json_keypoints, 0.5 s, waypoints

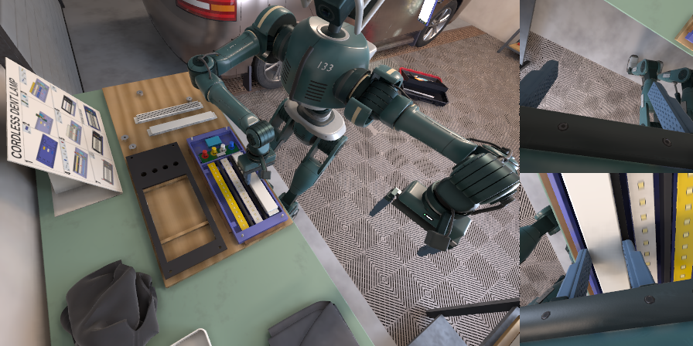R 392 88 886, 0 3 -100, 97 -26 -1, 39. L 352 479 1101, 0 0 -100, 0 -100 0, 110. Base. Camera 748 365 1564, -47 -34 -82, -71 69 12
{"right": {"points": [391.2, 83.7, 1005.5, 362.9, 95.4, 885.7, 420.4, 80.1, 885.4]}, "left": {"points": [351.4, 479.2, 1220.9, 351.7, 414.3, 1100.9, 351.7, 544.3, 1100.9]}, "base": [0.0, 0.0, 0.000]}

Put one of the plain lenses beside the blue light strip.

{"right": {"points": [390.9, 83.6, 996.9, 367.1, 92.1, 877.0, 415.0, 79.5, 876.8]}, "left": {"points": [351.3, 479.6, 1220.9, 351.7, 414.6, 1100.9, 351.6, 544.6, 1100.9]}}
